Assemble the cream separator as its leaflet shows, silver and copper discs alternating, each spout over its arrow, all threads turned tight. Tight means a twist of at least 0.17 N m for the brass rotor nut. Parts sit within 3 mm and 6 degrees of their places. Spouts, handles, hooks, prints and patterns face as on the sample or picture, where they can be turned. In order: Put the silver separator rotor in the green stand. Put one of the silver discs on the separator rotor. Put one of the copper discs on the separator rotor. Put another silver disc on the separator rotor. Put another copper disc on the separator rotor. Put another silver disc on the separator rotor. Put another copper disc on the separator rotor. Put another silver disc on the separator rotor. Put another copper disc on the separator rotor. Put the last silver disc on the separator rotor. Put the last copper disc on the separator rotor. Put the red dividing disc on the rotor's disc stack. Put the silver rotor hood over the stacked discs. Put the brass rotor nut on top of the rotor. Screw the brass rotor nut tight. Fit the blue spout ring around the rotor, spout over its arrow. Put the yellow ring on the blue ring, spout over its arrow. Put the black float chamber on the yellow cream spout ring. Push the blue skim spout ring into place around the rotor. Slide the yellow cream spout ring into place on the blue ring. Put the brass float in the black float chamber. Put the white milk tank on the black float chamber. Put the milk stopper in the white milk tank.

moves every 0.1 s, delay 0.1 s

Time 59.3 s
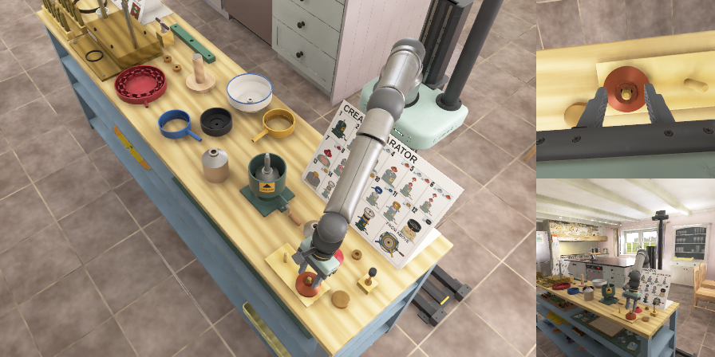C552 R527796384480597484438500579047e577706469

R500510500
R501507500
R500505500
R500502500
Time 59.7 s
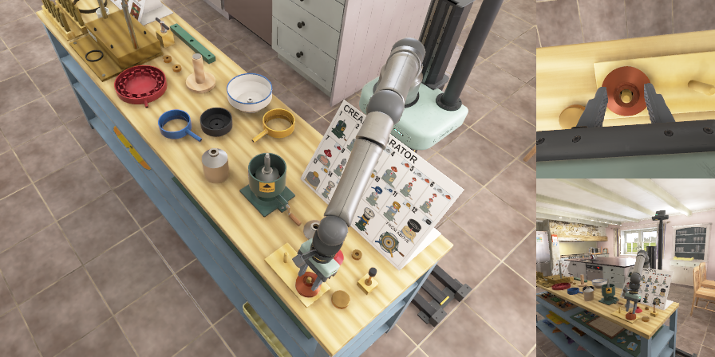C552 R527800384479597484437500578047e577708468

hold
R500499500500500500460
R500500500500500500460
R500500500500500500472
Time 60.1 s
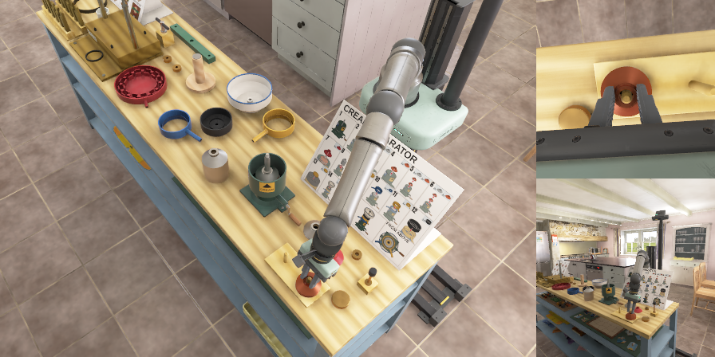C552 R527800384479597484438500578027e577709468

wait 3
R500494500
R500488500
R500485501
R500484501
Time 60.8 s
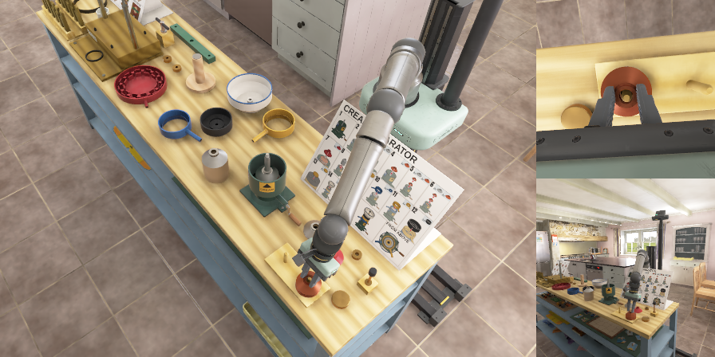C552 R527797384479596484437500578027e577707469

R499481503
R497479508
R493476518
R489473528
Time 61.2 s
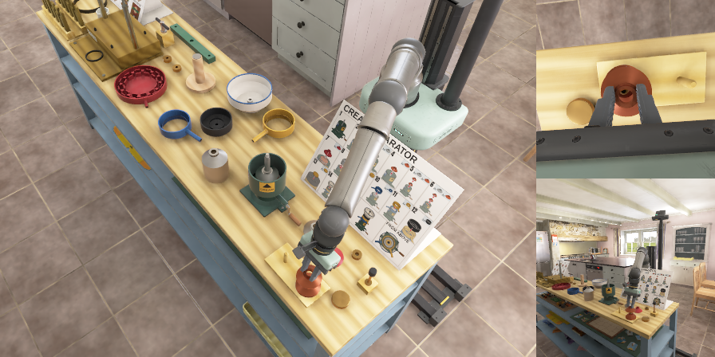C552 R526788387479596484437500578027e578696472

R487472536
R486472541
R485473542
R484474543
